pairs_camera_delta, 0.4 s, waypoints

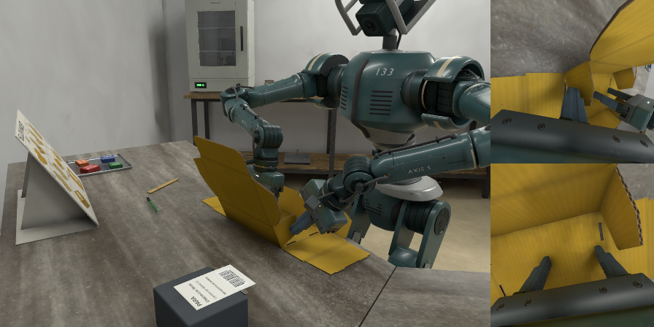R 39 134 1088, -10 97 21, -60 -23 77, 79. L 117 150 924, -52 61 59, -35 -79 50, 0. Base. Camera 466, -1 -96 -30

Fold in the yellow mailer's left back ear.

R: position x=+0 y=+12 z=+4 rotation rx=+0.2 ry=+0.0 rz=-0.2 grip=+1 | L: position x=-43 y=+2 z=+34 rotation rx=-13.8 ry=-1.9 rz=-6.6 grip=+1 | base forward=+0 left=+0 turn_left=+0.0
